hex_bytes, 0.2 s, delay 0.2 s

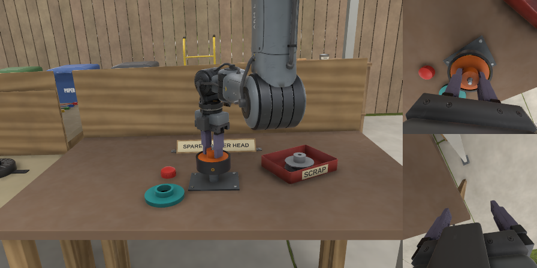R 651 338 724, 0 100 0, 97 0 -25, 94. L 16 365 879, 0 100 0, 69 0 -72, 36. Base. Camera 467, -2 33 94, 100 5 0

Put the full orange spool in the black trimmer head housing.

8008008008008008000008008008008008008003AE800800800
